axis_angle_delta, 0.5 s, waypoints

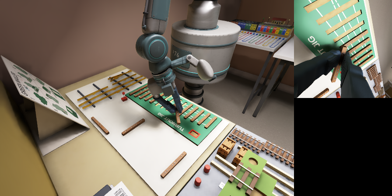R 410 265 740, -31 23 -92, -75 54 39, 8. Base. Camera 744 575 1126, -43 -67 -60, -83 56 -2

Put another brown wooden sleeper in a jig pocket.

position: -2.9 -1.7 0.0; rotation: -0.02 0.01 -1.00 20.3; gripper: 0.5
base: 0.0 0.0 0.0
